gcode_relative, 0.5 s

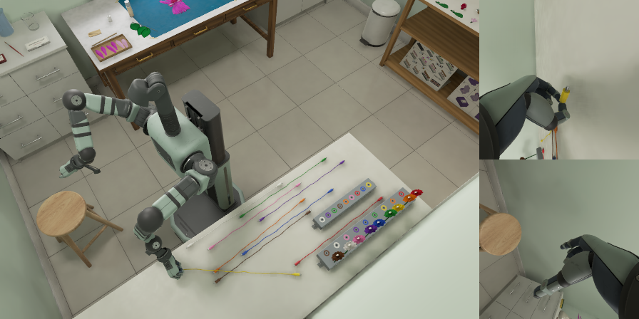R 486 -338 167, 0 -64 -77, 100 0 1, 61, tips 13 -11 103, 13 89 104, 5 36 63, -9 34 55. L 377 364 27, -44 25 -86, -51 -86 1, 0, tips 14 -30 90, 16 -45 91, 6 -37 55, -8 -36 48. Base. Camera 380 807 1570, -33 -39 -86, -73 68 -3

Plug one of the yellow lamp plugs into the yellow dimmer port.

T1 G91 G1 X-0.1 Y-0.1 Z0.0 A0.0 B0.0 C0.0 S61.0
T2 G91 G1 X26.3 Y-32.4 Z-22.6 A-0.1 B-0.3 C-1.3 S0.0
